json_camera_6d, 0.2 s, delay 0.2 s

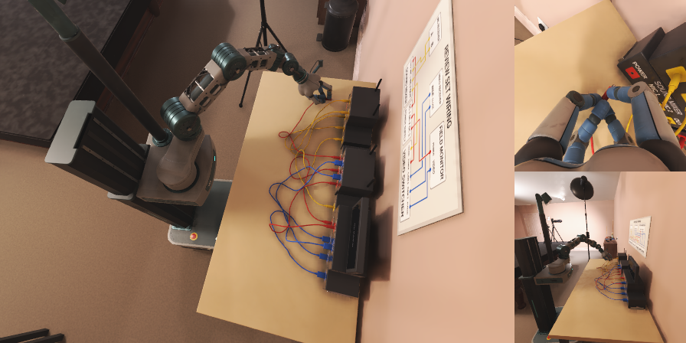R 308 -344 1219, 69 36 63, -15 92 -36, 1, tips 0 -10 158, 29 0 158, 0 10 157, 8 0 143. Base. Camera 1064, -10 -37 -92
{"arm": {"position": [0.308, -0.344, 1.219], "rotation": [0.707, -0.150, -0.691, -0.153, 0.921, -0.357], "gripper": 0.001, "thumb": [0.000, -0.010, 0.158], "index": [0.029, 0.000, 0.158], "middle": [0.000, 0.010, 0.157], "ring": [0.008, 0.000, 0.143]}, "base": [0.000, 0.000, 0.000]}

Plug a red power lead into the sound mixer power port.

{"arm": {"position": [0.326, -0.332, 1.216], "rotation": [0.707, -0.144, -0.693, -0.162, 0.920, -0.356], "gripper": 0.000, "thumb": [0.000, -0.004, 0.155], "index": [0.028, 0.000, 0.159], "middle": [0.000, 0.002, 0.153], "ring": [0.007, 0.000, 0.144]}, "base": [0.000, 0.000, 0.000]}
